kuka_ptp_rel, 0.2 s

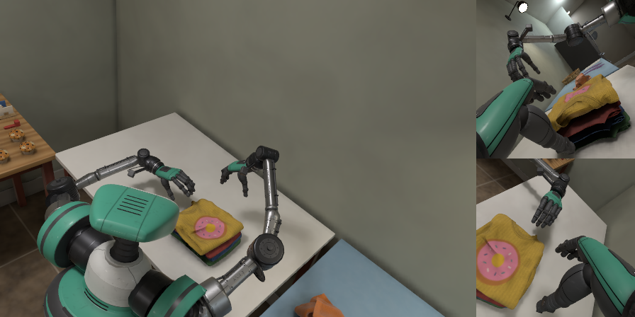R joints 118 21 -74 59 112 -90 -41, 604 -41 239, -1 -9 -100, 9 99 -9, 93, tips 15 -7 124, 20 101 125, 4 101 125, -12 102 122, -28 101 104. L joints 63 56 -43 88 147 -71 -78, 532 148 117, 0 -72 -69, 0 69 -72, 93, tips 15 7 124, 21 -101 125, 4 -101 125, -12 -101 122, -28 -100 105. Torso joints 140. Base. Camera -355 -477 1197, 71 33 -61, 54 -82 18

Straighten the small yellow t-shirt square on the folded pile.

R: PTP_REL {A1 0.02, A2 -0.09, A3 -0.01, A4 -0.18, A5 0.00, A6 -0.03, A7 -0.07}
R: GRIP(93.4)
L: PTP_REL {A1 -1.78, A2 -2.58, A3 1.90, A4 0.49, A5 -1.32, A6 0.45, A7 0.77}
